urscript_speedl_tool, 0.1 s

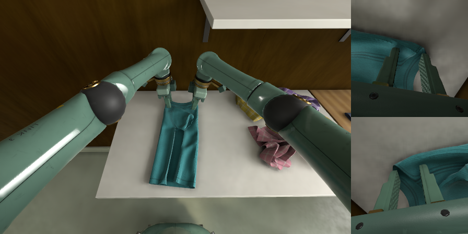R 86 485 453, -15 99 -2, -11 -4 -99, 31. L -30 481 463, 15 99 -5, 11 3 99, 31. Base. Head 0 52. Camera 1264, 0 79 61, 100 0 0

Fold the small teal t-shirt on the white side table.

speedl(in_tool([0.000, 0.001, 0.004, 0.00, 0.00, 0.00]), a=5) # right
rq_move(184) # right
speedl(in_tool([0.000, 0.000, 0.000, 0.00, 0.00, 0.00]), a=5) # left
rq_move(183) # left
set_base([0.000, 0.000, 0.00])
set_head([0.00, 0.00])
